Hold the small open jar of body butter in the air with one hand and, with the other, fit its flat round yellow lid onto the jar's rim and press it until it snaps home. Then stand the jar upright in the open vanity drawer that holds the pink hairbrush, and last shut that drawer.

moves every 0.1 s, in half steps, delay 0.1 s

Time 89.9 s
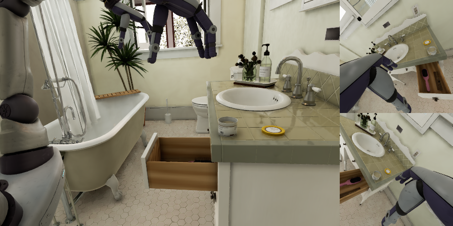C519 R507509367499600500595501531106t516488636i528615637m505616638r482616634 L471501453500600500405500469106t517512636i528385637m506384638r482384634

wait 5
Lr500502501
Lr502523502
Lr505558490
Lr506573465
Lr504555456
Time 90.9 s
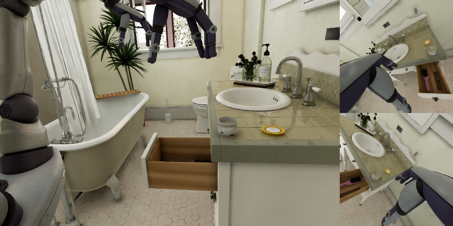C519 R507509367499600500595501531106t516488636i528615637m505616638r482616634 L471501453501600500405500469106t517512636i528385637m505384638r485413635

Lr502524472
hold
Lr500503492
R502500501t500503501i500497501m500497500r500497500 Lt500497501i500503501m500503500
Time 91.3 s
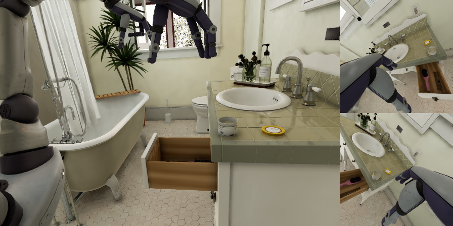C519 R507509367499600500595501531106t516488636i528615637m505616638r482616634 L471501453501600500405500469106t516512636i528385637m505384638r489467595

R508504503502502501500i500498501m500499500r500495500 L505506497495500496500t500491501i500505501m500505500
R515508507504504499500t500510503i500495502m500497501 L513512494489500494500t500496501m500505500
R523514512505506497500t500501500i500498500m500499500 L518520491482500492500t500495500i500504500m500505500
R535520516507508498500t500507502i500496501m500496500 L523526487477498488500t500497500i500504500m500505500
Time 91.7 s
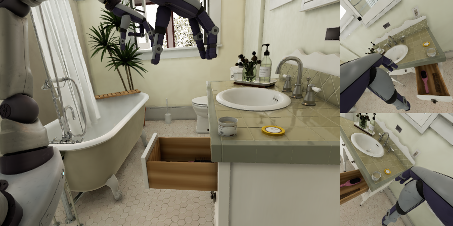C519 R509510368499600502596500530104t516492637i528612638m506614638r483611634 L473502453503600496405501469100t517506637i528390638m506389638r489469588

R546524521511510499500t500498499i500500499m500499499 L530532485473496485500i500504500m500504500
R555530525513514498500t500504501i501500500 L533538482470496484500t500491501i500504500m500505500r500500498
R562536529515516499500t500496499i500502499m500499500 L535542482466494482500t500499500i500501500m500501500r500500501
R565536532516516497500m500499500 L536542480465492484500t500502500r500500501
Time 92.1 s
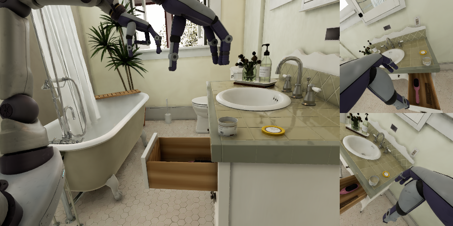C519 R518515373501600509598498522099t517495638i528610639m505612638r483611634 L479509448513596477406505467090t517501637i527395638m506395638r489469587

R565538532516516497500 L539542479467492485500t500504499
R567540533516516497500 L539546477469490486500
R568542531516516497500 L542548476467488485500
R566542530514514496500 L542548474469486486500
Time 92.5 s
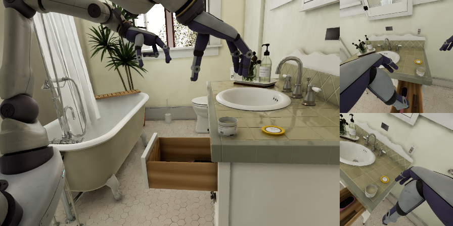C519 R533524380503598520599495509102t516492637i528611638m506611638r483611634 L488518443526585455409507460092t517503637i527395638m505394638r489469588

R563542531514514496500 L542550474469484486500
R563544531514514496500 L543552472468484487500
R565546532513514498500 L548558470470482488500
R564548530513514498500 L553560467473478487500
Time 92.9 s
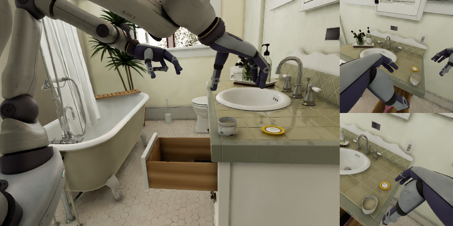C519 R547533388508595529600492498102t516492637i528611638m506611638r483611634 L498528436540569440415505448092t517503637i527395638m505394638r489469588

R563550531513512498500 L559566463475476486500
R562550529511512497500 L560568459477474486500
R562552529509510497500 L563572456479474487500
R558552528509510497500 L563574456485474487500
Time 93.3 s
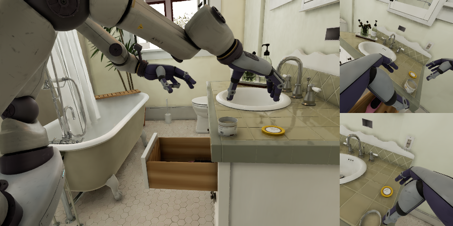C519 R561544395512592537599493487102t516492637i528611638m506611638r483611634 L511541428557552437425501434092t517503637i527395638m505394638r489469588

R553552526507508498500 L563574456490472486500
R543548523505506497500 L559570456494474485500
R534540518 L550560462498480487500
R528532511503502499500 L542550470499484489500
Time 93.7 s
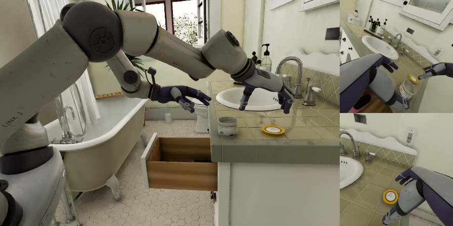C519 R572555400515590541598492481102t516492637i528611638m506611638r483611634 L526557419573541446440502420092t517503637i527395638m505394638r489469588

R518522508 L528534480498490493500
R511514504 L518522485499494496500
R505508504 L510510495
R502502501 L503502499
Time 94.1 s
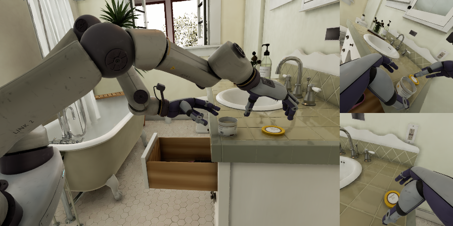C519 R576560402516590542598492480102t516492637i528611638m506611638r483611634 L533565415580536452447505415092t517503637i527395638m505394638r489469588

hold
hold
R504506501t500501500i500499500m500499500r500498500 L505504497t500496500i500502500m500503500
R508516503497500501500t500506501i500496501m500498500 L510510495i500503500m500504500
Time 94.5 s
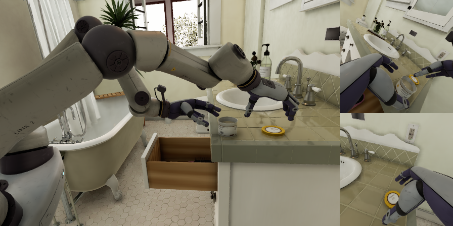C519 R577561403516589542598492480102t516492637i528611638m506611638r483611634 L533565414580536452447505415092t517503637i527395638m506394638r489469588

R513530504t500502500i500498500 L518518489t500499500i500501500m500501500
R516538508496500501500t500505501i500497501m500498501 L524522485t500492501i500502500m500504500r500500498
R517540506t500498499i500500499m500499500 L529520482t500499500m500501500r500499500
R511536504497500501500 L527516482r500500501
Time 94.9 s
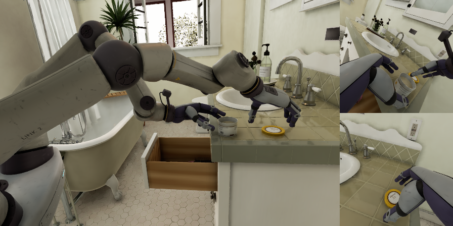C519 R580568404515591539598492481094t516497638i528607639m506608638r483609634 L538569412580536452447505415082t517496637i527398638m506399638r489469587

R508530501 L525512483r500500501
R504522501t500499500i500501500m500501500 L521508486
R502514501 L516506489
R502514501 L513504492
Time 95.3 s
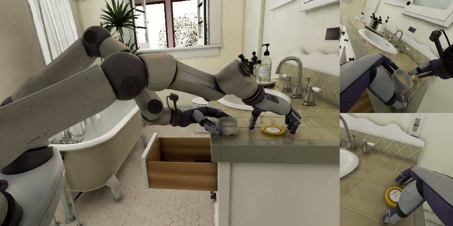C519 R581573404514591539598493481098t516494637i528608638m505608638r483609634 L543571408580536452447505415084t517498637i527398638m506399638r489469589

hold
R500504500 L503500499
hold
L500500500
Rt500503500i500496500m500497500r500497500 Lt500496500i500501500m500503500
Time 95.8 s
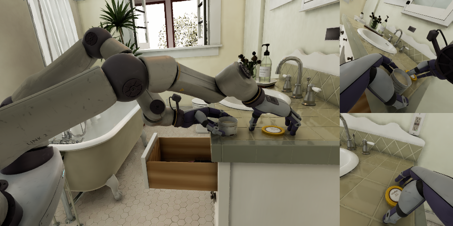C519 R581574404515591539598492481098t517494637i528609638m505609638r483609634 L544572408580536452447505415084t517498637i527398638m506399638r489469589

R500502500t500505500i499494500m500495500r500495500 Lt500494500i500503500m500505500
R500502500497500501500m500495500 Lt500494500m500505500
R497502501497498501500t500505500i499495500m500495500r501494500 L500498500t500495500i500503500m500505500
R495502503495498503500t499505500m500495500r501494500 Lt500495500i500503500m500505500
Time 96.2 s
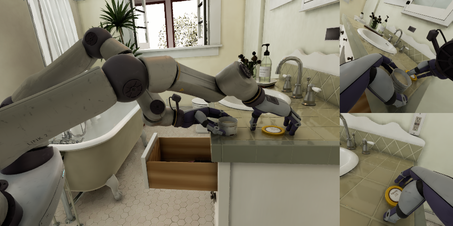C519 R581574404514592538598493481089t517498637i527603638m506604638r483606634 L544572408580536452447505415074t517493637i527401638m506403638r489469589

R493502502495498503500t500505500i500497500m500498500 Lt500495500i500503500m500505500
R490502505495496503500t500514501i499492501m500496500 Lt500495500i500503500m500505500
R489502503492494504500t500521500i499488501m500493500 Lt500496500i500503500m500505500
R486502504491492503500t500514500i499493500m500495500 Lt500496500i500503500m500505500
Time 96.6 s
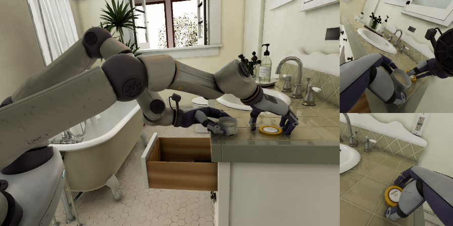C519 R579574404511593534599494484072t517509637i526595639m505599638r484601633 L544571408580536452447505415063t517487637i527405638m505409638r489469589

R484504503491490503500t499506499i500495499m500495499r501494500 Lt500501500i500503500m500500499
R482504503491490503500t499496499i500500499r501487500 Li500504500m500499500
R482504503489488503500t499493500i500502500m500495500r501489500
R480504502486486504500 L499500502i500504499
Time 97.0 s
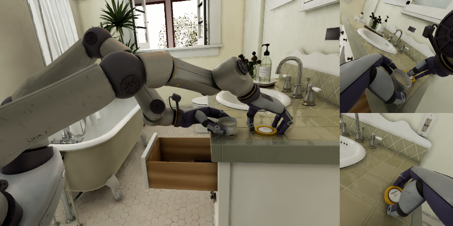C519 R576574405507596528600495492063t518513637i526589638m505596637r485592634 L544571408580536452447505415062t517487637i526409638m506410638r489469589

R478506501486486504500r500497500 L497496503i500504500
R478506503486486504500 L496490505t500493500i500502500m500504499r500500499
R476506503486484504500 L492480512t501477497i499509499m500511497r500501496
R477506501485484501500 L485474520t503463492i499516497m500518495r500502495
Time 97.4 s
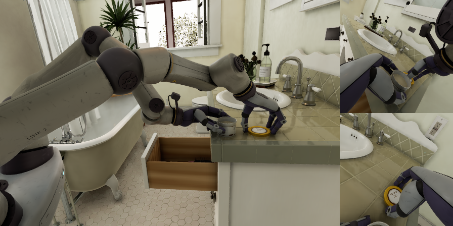C519 R571575405502598519600497503067t518510637i526592638m506595638r485587634 L544570408580536452447505415059t516486637i526411638m505411638r489469588

R475506498485484501500 L478468529t504461490i498520497m500519495r500501495
R477506499487484500500 L472470535t504460489i498521496m500521494r500501495
R479506499489484501500 L474474535r500501495
R482506498490486499500 L477482530r500501495
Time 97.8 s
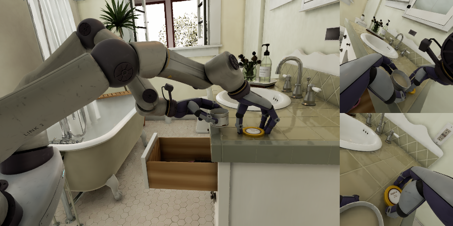C519 R566575404500600509599498515067t518510637i526592638m506595638r485587634 L538564415580536452447505415056t516484637i526412638m506413637r489471581

R488506498492490499500 L484490522r500501495
R492506499496494501500 L489492513r500501495
R496506501498496499500 Lr500500495
Lr500500495
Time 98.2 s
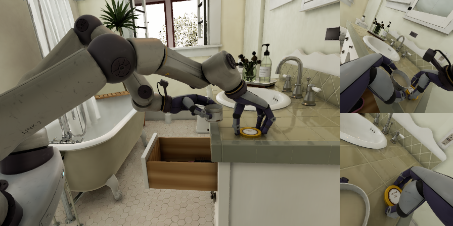C519 R563575404500600504598499522067t517510637i526592638m505594638r485587634 L535562419580536452447505415055t516484637i526412638m505413637r489472575

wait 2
R501504498t499502500i500498500
Rt500509500i500495500
R503502499t500517498i499490499m500496499
Rt501523497i499488498m500494499
